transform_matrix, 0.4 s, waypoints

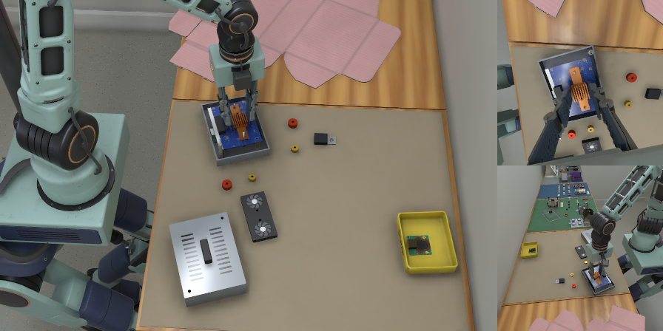R 335 177 67, 0 0 -100, 95 31 0, 36. Base. Camera 417 -712 1176, -4 56 -82, 100 6 -1
matrix: -0.308 0.951 0.001 0.335 0.951 0.308 0.002 0.177 0.001 0.002 -1.000 0.067; gripper: 0.036
base: 0.000 0.000 0.000

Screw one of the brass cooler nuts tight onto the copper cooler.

matrix: -0.472 0.882 -0.001 0.350 0.882 0.472 -0.003 0.126 -0.003 -0.002 -1.000 0.080; gripper: 0.029
